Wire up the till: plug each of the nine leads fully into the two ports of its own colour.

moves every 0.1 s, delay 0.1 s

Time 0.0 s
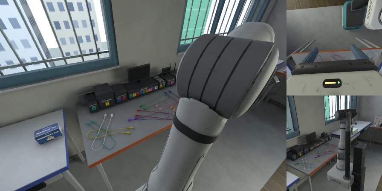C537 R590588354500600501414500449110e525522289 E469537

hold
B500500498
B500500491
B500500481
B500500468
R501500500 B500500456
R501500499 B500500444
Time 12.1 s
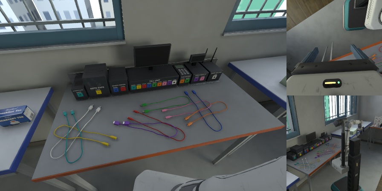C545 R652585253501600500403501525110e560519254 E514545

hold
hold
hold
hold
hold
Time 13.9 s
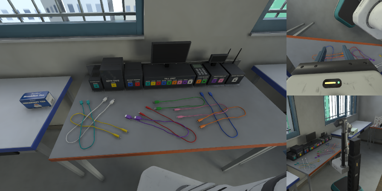C546 R610602291489597520407497465049e534518247 E517546

R454517549508479502487
R453517549508479502500
R454518548507479502500
R454518547504480502500
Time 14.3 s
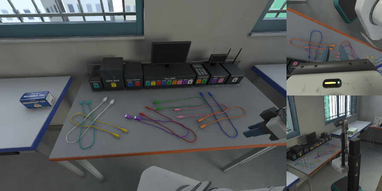C546 R591610310480595524421500438032e535518244 E517546

R455517547502480501500
R454517547501481501500
R454518547501481500500
R455518547500480500500
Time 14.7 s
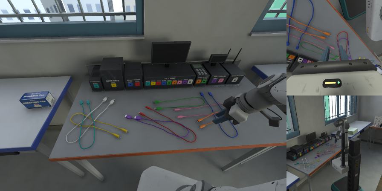C546 R572617329473594520442500419032e544517252 E517546

R455518547500480501500
R455518547501480501500
R454518547501480501500
R454518546500478501500
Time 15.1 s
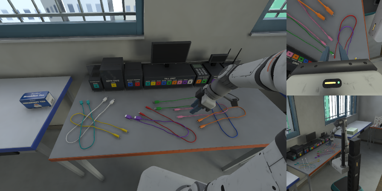C546 R551625350468594510471500404032e549519270 E517546

R455518546500477501500
R457518545501478500500
R459517543501481500500
R464516538501485501500
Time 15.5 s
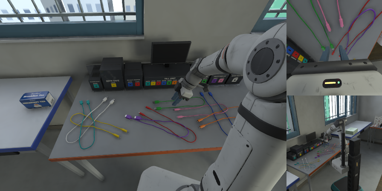C546 R535631366467594500498500400032e547526292 E517546

R470514532500489501500
R477510524500492501500
R483507518500494500500
R490505512501495500500
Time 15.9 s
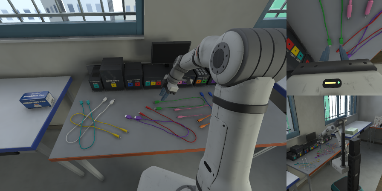C546 R523637378467594495514499401032e544532304 E517546

R493503507
R497502504
R498501502500499500500
hold
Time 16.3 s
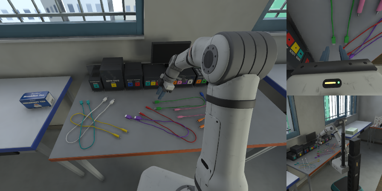C546 R521638381467594494517500401032e543534306 E517546

hold
hold
R500503500500501500500
R500508500500502501500
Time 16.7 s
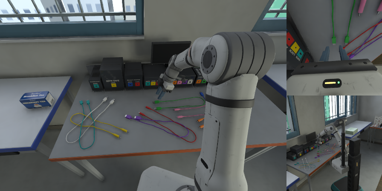C546 R521638381467594494517500402032e543534306 E517546

R499517500500503501500
R499523500500503501500
R499523499
R500519500
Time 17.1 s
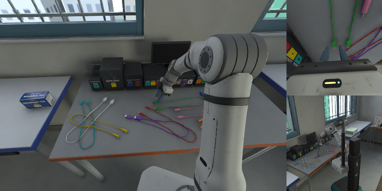C546 R521646381466594495514500401032e543536310 E517546

R500514500
R499509500
R500504499
hold
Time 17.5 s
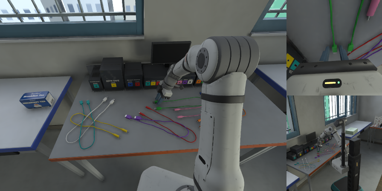C546 R521651381466594495514500401032e543538312 E517546

hold
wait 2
R500502500
R500504500
R500505500
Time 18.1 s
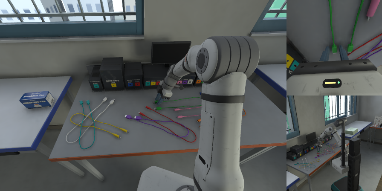C546 R521651381466594495514500401031e543538312 E517546

R500500500
hold
hold
hold
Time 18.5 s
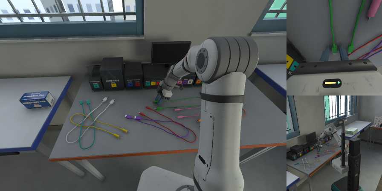C546 R521651381466594495514500401032e543538312 E517546

hold
hold
hold
R500500500500500499468
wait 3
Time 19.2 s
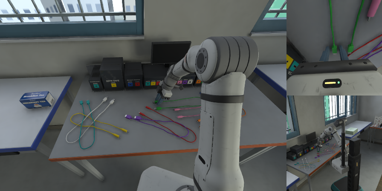C546 R521651381467594495514500401018e542538312 E517546

hold
hold
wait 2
R500491500500501500500
R500482500500502500500
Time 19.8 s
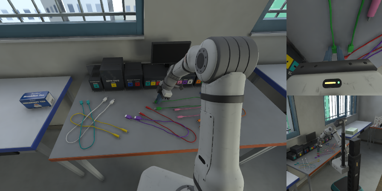C546 R521651381467594495514500401015e542537311 E517546

R504470503500507500500
R507464506500513500500
R511471509500523500500
R512484510500532500500
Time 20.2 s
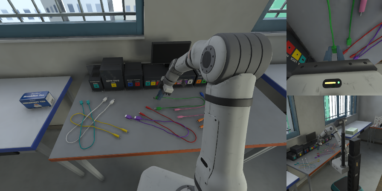C546 R523639382466594500500500400015e544533304 E517546

R514494512500537500500
R516497513500538500500
R518497514501538500500
R519499513500538500500
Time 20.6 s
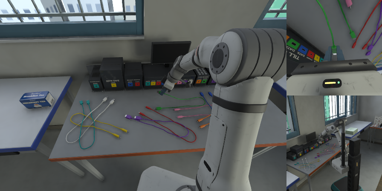C546 R530636388471594519444500417015e545530300 E517546

R520499514500538499500
R521500514500537499500
R521502514501537499500
R520504513501537500500
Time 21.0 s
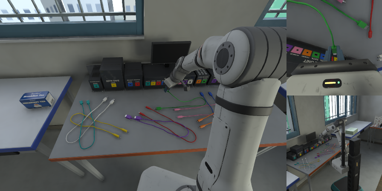C546 R537636393483594529413500451015e545530299 E517546

R516505512500533500500
R512505512500526500500
R508509514500515500500
R506512517
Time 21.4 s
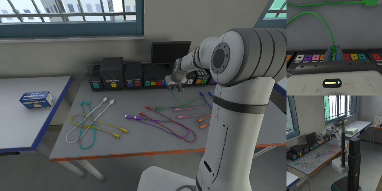C546 R544639399497594534400500492015e545532303 E517546

R503511515500501500500
R501507510
R499503504
R500501502
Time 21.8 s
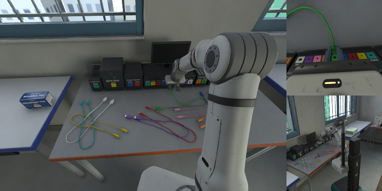C546 R545642404498594534400500493015e545535308 E517546

hold
hold
hold
R501499503500501500500
R502499506501501501500
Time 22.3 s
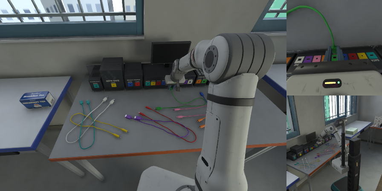C546 R545642404498594534400500494015e545535308 E517546

R501499508
R500500509502500500500
R499500509
R500500507
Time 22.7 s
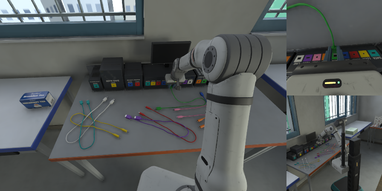C546 R545642408497593536400500494015e545536310 E517546

R500499506
R500499507
R499500507
R499501507
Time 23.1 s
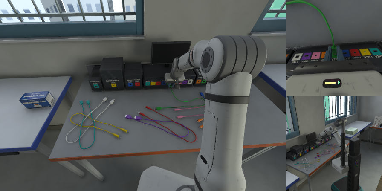C546 R545642410498593536400500494015e545538312 E517546

R499499508
R499499509
R500499510
R500499511
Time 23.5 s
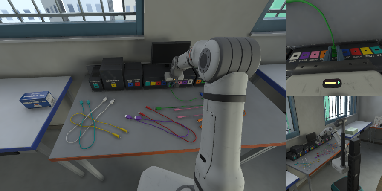C546 R545642412498594535400500494015e545539314 E517546

hold
hold
hold
hold
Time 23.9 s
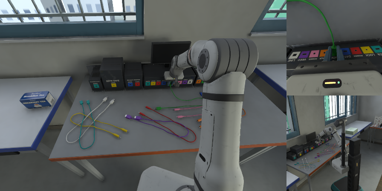C546 R545642414497594534400499494015e545540315 E517546

R500499503
R500500500503501500510
R500499500503501500509
R500500499501500500500
hold
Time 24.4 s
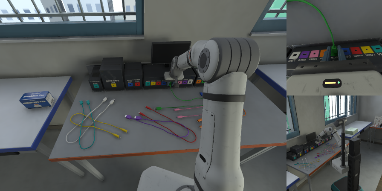C546 R545642413498593537400500495024e545539313 E517546

hold
hold
R500492498
R501483494
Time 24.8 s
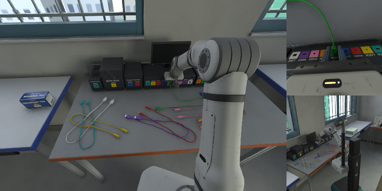C546 R545641413498593536400500494024e545539313 E517546

R502473485499496500500
R502470477499491500503
R502476474499480500500
R501487473500470500500
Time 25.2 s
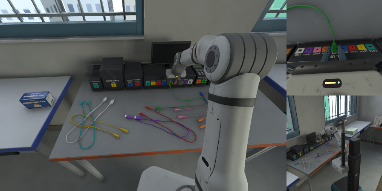C546 R545631405493593535402500480024e546532304 E517546

R502496472500465500500
R503498469500463500500
R503500467500463500500
R503503467500463499500
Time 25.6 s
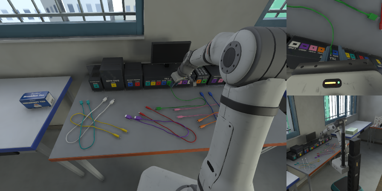C546 R546629394479593529420500440027e550529297 E517546

R503507466500463499500
R504509466500463499500
R504511466500464500500
R505513467500466500500
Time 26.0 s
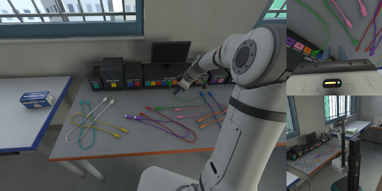C546 R548632380468593515461502408027e552528295 E517546

R504512471499470500500
R504510477499475499500
R503508483500481499500
R502505487500486500500
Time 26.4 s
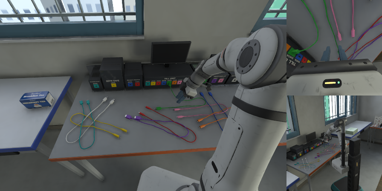C546 R549637369465594501500501400027e554528295 E517546

R501503491500491500500
R501502494500494500500
hold
hold
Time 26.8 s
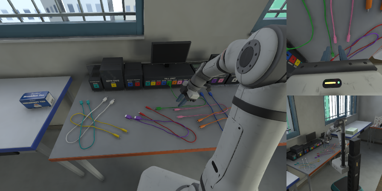C546 R550639366465594497512502401027e554528295 E517546

R500500500
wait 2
R496504498
R491509497500500499494
R486515495
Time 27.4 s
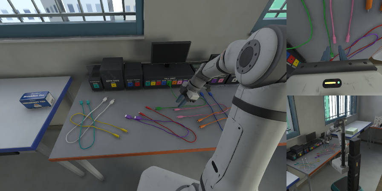C546 R548640365466594497512501401023e553528296 E517546

R485519495
R489524496
R496525499
R507518502
